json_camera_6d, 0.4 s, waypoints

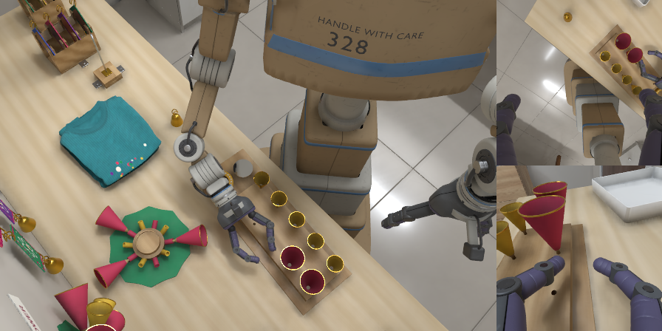R 35 207 1093, 57 82 2, -82 57 -11, 31, tips 0 -24 146, 0 23 147. L 302 99 740, -2 43 90, -100 -9 2, 126, tips 0 75 146, 0 -74 147. Base. Camera 1130, 2 -43 -90
{"right": {"position": [0.035, 0.207, 1.093], "rotation": [0.104, -0.051, -0.993, -0.816, 0.566, -0.114], "gripper": 0.031, "thumb": [0.000, -0.024, 0.146], "index": [0.000, 0.023, 0.147]}, "left": {"position": [0.302, 0.099, 0.740], "rotation": [-0.092, 0.898, -0.431, -0.996, -0.090, 0.025], "gripper": 0.126, "thumb": [0.000, 0.075, 0.146], "index": [0.000, -0.074, 0.147]}, "base": [0.000, 0.000, 0.000]}

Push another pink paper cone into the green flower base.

{"right": {"position": [0.076, 0.210, 1.094], "rotation": [0.123, -0.320, -0.939, -0.750, 0.590, -0.299], "gripper": 0.031, "thumb": [0.000, -0.024, 0.146], "index": [0.000, 0.023, 0.146]}, "left": {"position": [0.302, 0.100, 0.740], "rotation": [-0.092, 0.897, -0.432, -0.996, -0.091, 0.024], "gripper": 0.126, "thumb": [0.000, 0.075, 0.146], "index": [0.000, -0.074, 0.147]}, "base": [0.000, 0.000, 0.000]}
